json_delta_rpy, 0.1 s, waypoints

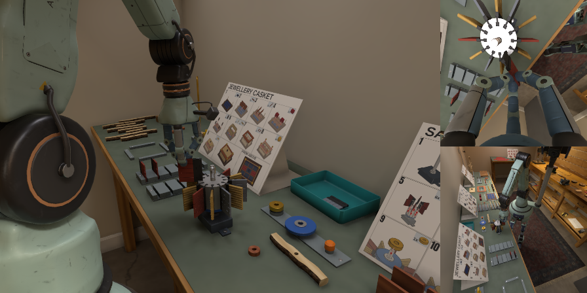R 341 -104 175, -2 -3 -100, -57 82 -1, 0, tips 0 -7 145, 9 5 146, -5 2 145. Base. Camera -334 -258 455, 93 9 -34, 9 -100 -3

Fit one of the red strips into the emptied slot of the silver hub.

{"arm": {"position": {"x": -0.1, "y": -0.1, "z": -42.8}, "grip": 0.13, "thumb": {"thumb_x": 0.0, "thumb_y": 17.7, "thumb_z": -11.5}, "index": {"index_x": -25.9, "index_y": -14.8, "index_z": -19.6}, "middle": {"middle_x": 23.4, "middle_y": -12.6, "middle_z": -19.3}}, "base": {"forward": 0.2, "left": -0.1, "turn_left": 0.0}}
